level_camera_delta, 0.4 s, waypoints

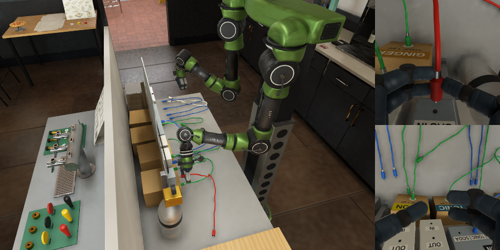R -57 878 1357, 4 98 -17, 44 -18 -88, 22, tips 0 -20 130, 12 19 131, -12 20 131. L -30 992 732, -7 100 -1, 21 0 -98, 7, tips 0 12 126, 12 -11 130, -12 -13 130. Base. Camera 1229, -1 66 75, 100 2 0

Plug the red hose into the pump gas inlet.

R500500500t500500500i500500500m500501500 L495499499500500500493t500484490i500513492m500515492 B500500500
